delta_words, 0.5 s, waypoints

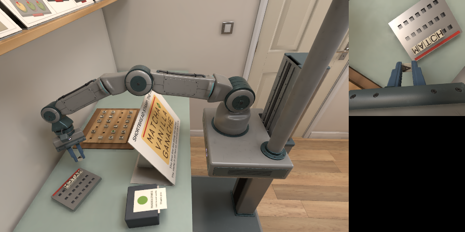R -434 630 494, 16 96 -22, -80 0 -60, 19. Base. Camera 710, -2 64 77, 100 3 0

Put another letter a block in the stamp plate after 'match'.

R left 33 down 13 near 110 cw 53 close 10 B500500500
